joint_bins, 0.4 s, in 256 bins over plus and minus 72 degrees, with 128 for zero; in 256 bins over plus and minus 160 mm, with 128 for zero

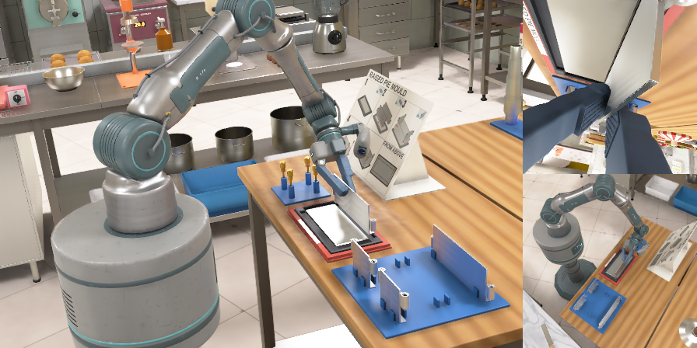R joints -17 53 95 -46 66 149, 560 -7 82, -12 -72 -69, 99 -17 0, 2. Torso joints 287. Camera -304 -1357 830, 39 83 -39, 89 -45 -8

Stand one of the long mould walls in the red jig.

128 129 128 128 128 128 0 128
